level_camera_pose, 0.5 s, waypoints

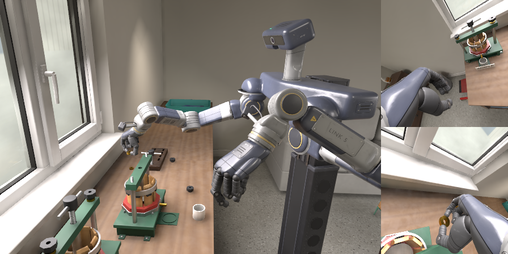R -260 469 1040, -1 100 1, -74 -2 67, 10, tips 18 29 107, 18 64 108, 6 45 64, -10 42 58, -22 41 52. L 92 332 504, 0 100 0, 93 0 37, 16, tips 15 -31 125, 24 -63 125, 6 -63 125, -10 -41 66, -21 -39 60. Base. Camera 735, 0 31 95, 100 -1 0
R435617510499600501426498567010t500500500i500500500m500500500r500500500l500500500 L523583376500600500593500537016t500500500i500500500m500500500r500500500l500500500 B500500500

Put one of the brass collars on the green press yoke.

R442611469498600501426498567000t500502499i501495498 L523583376500600500593500537017t500499500m500499500
